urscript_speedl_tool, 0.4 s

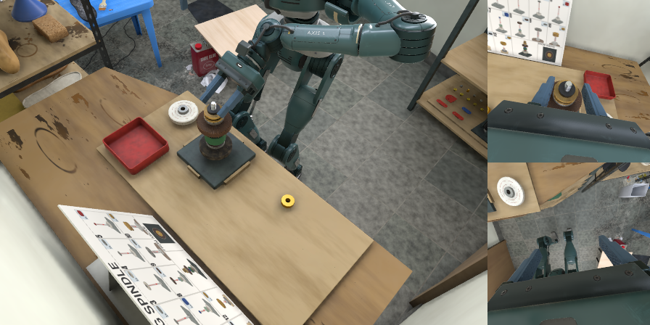R -197 597 977, 0 100 0, -75 0 66, 110. L -53 637 598, -63 50 -59, -68 0 73, 53. Base. Camera 857, 2 83 56, 100 -3 0

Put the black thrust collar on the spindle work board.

speedl(in_tool([0.000, 0.000, 0.000, 0.00, 0.00, 0.00]), a=5) # right
rq_move(0) # right
speedl(in_tool([0.000, 0.001, 0.001, 0.00, 0.00, 0.00]), a=5) # left
rq_move(160) # left
set_base([0.000, 0.000, 0.000])
